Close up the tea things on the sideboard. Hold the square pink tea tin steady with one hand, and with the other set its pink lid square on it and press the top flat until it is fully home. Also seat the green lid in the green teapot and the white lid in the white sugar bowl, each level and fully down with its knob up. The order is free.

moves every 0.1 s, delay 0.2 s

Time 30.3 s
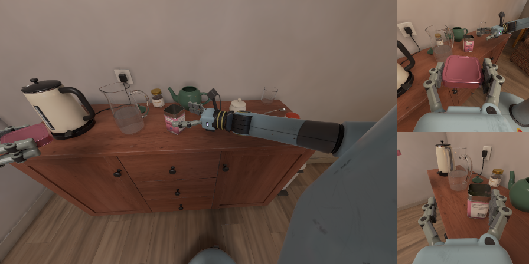C541 R486575360411514543544499590104e594542286 L400553305569520569570503429079e421528215

R503533520497508496500 L511490484499514497500
R501520511498505497500 L507494491
L503497496500504500500
hold
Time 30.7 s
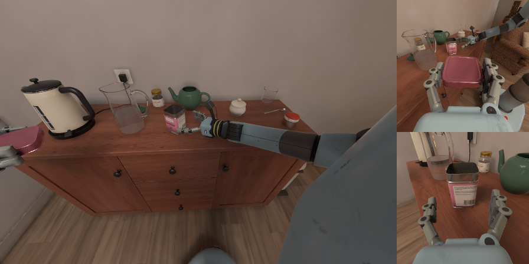C541 R487589368417520552553500585104e586547286 L405550299582518555556500417079e418524218

hold
R501500500 L501500500
hold
hold
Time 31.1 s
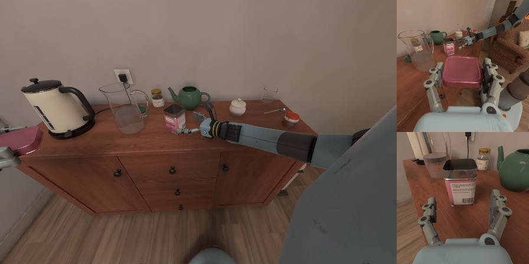C541 R487589368417520552553500585104e586547286 L405550299582518554555500416079e418523218

hold
R492504503
R484507507
R478508511
R478508512499500500500
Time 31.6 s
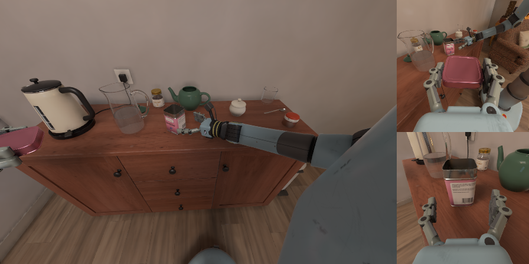C541 R485591369417520552553500585104e581548287 L405550299582518554555500416079e418523218

R480507511
R482505510
R485503510
R487503509
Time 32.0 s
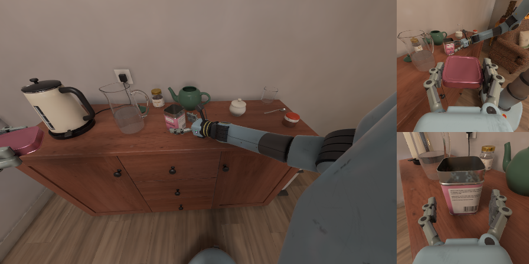C541 R476594374417521552553500585104e571551289 L405550299582518554555500416079e418523218

R492502505
hold
hold
hold
